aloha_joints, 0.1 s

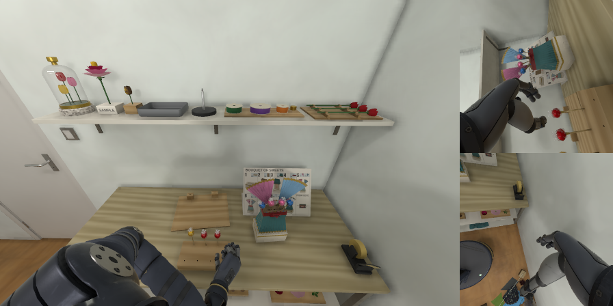R joints -46 83 60 131 86 -96 50, 331 -380 443, -41 11 -91, 88 -24 -42, 96, tips 15 -12 123, 21 106 124, 4 106 125, -13 107 122, -28 104 102. L joints 20 45 -92 117 -54 -100 45, 370 243 193, 51 75 -42, -86 47 -20, 40, tips 15 -19 124, 23 -75 125, 6 -75 125, -10 -40 66, -21 -39 60. Torso joints 910. Base. Head 34 32. Camera 125 50 844, 71 48 -52, 56 -83 0
[0.350, 0.783, -1.613, 2.050, -0.944, -1.746, 0.792, 0.42, 0.015, -0.019, 0.124, 0.023, -0.075, 0.125, 0.006, -0.075, 0.125, -0.010, -0.040, 0.066, -0.021, -0.039, 0.060, -0.798, 1.455, 1.048, 2.293, 1.506, -1.677, 0.876, 1.00, 0.015, -0.012, 0.123, 0.021, 0.106, 0.124, 0.004, 0.106, 0.125, -0.013, 0.107, 0.122, -0.028, 0.104, 0.102, 0.910, 0.000, 0.000, 0.000, 0.596, 0.551]

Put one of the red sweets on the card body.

[0.355, 0.798, -1.606, 2.032, -0.931, -1.721, 0.806, 0.45, 0.015, -0.017, 0.124, 0.023, -0.076, 0.125, 0.006, -0.076, 0.125, -0.010, -0.040, 0.065, -0.022, -0.039, 0.059, -0.798, 1.457, 1.048, 2.293, 1.506, -1.677, 0.877, 1.00, 0.015, -0.012, 0.123, 0.021, 0.106, 0.124, 0.004, 0.106, 0.125, -0.013, 0.107, 0.122, -0.028, 0.104, 0.102, 0.910, 0.000, 0.000, 0.000, 0.594, 0.551]
